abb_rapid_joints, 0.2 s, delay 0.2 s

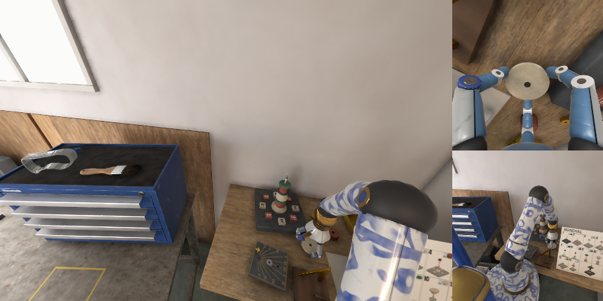R joints 20 36 7 110 -8 34 -13, 482 -109 34, -1 -1 -100, 100 10 -1, 68, tips 0 -42 146, 36 21 146, -36 20 146. Torso joints 574. Base. Camera 27 171 770, 82 19 -53, 23 -97 0
MoveAbsJ [20.2,36.3,7.4,110.4,-8.5,34.1,-12.6], vmax, fine, tool0;
g_MoveTo 67.7;
Set_thumb [0.0,-42.3,146.1];
Set_index [36.4,20.9,146.1];
Set_middle [-35.8,20.5,146.0];
Set_torso [574.2];
Set_base [0.0,0.0,0.0];

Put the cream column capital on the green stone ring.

MoveAbsJ [21.0,30.2,8.6,109.8,-7.1,40.7,-13.7], vmax, fine, tool0;
g_MoveTo 53.1;
Set_thumb [0.0,-25.7,142.5];
Set_index [16.1,8.3,140.1];
Set_middle [-14.3,7.8,139.4];
Set_base [0.1,0.1,0.0];
